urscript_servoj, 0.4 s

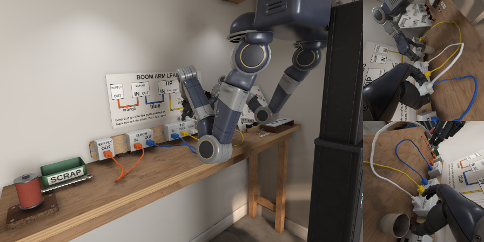R joints -11 37 8 83 32 -94 -82, 557 -52 1007, 35 1 -94, 3 100 2, 78, tips 15 0 124, 24 93 125, 7 93 125, -10 40 66, -21 39 60. L joints 45 24 -40 123 43 -97 -59, 443 172 1062, 44 16 -88, -33 94 0, 25, tips 15 -25 124, 23 -66 126, 6 -66 125, -10 -43 56, -22 -42 51. Torso joints 673. Base. Camera -287 755 1250, 78 -59 -21, -61 -79 -6
servoj([-0.1896, 0.6375, 0.1310, 1.4467, 0.5529, -1.6426, -1.4245]) # right
rq_move(47) # right
set_thumb([0.015, 0.000, 0.124]) # right
set_index([0.024, 0.093, 0.125]) # right
set_middle([0.007, 0.093, 0.125]) # right
set_ring([-0.010, 0.040, 0.066]) # right
set_little([-0.021, 0.039, 0.060]) # right
servoj([0.7800, 0.4204, -0.7052, 2.1505, 0.7447, -1.6966, -1.0287]) # left
rq_move(187) # left
set_thumb([0.015, -0.025, 0.124]) # left
set_index([0.023, -0.066, 0.126]) # left
set_middle([0.006, -0.066, 0.125]) # left
set_ring([-0.010, -0.043, 0.056]) # left
set_little([-0.022, -0.042, 0.051]) # left
set_torso([0.673])
set_base([0.000, 0.000, 0.0000])

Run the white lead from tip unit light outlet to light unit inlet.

servoj([-0.1026, 0.6939, 0.1462, 1.3711, 0.5744, -1.7767, -1.4592]) # right
set_index([0.024, 0.094, 0.125]) # right
servoj([0.7804, 0.4204, -0.7048, 2.1514, 0.7453, -1.6975, -1.0284]) # left
rq_move(228) # left
set_thumb([0.015, -0.037, 0.121]) # left
set_index([0.022, -0.059, 0.124]) # left
set_middle([0.006, -0.061, 0.124]) # left
set_ring([-0.011, -0.043, 0.056]) # left
set_little([-0.021, -0.041, 0.052]) # left
set_base([0.000, 0.000, -0.0005])
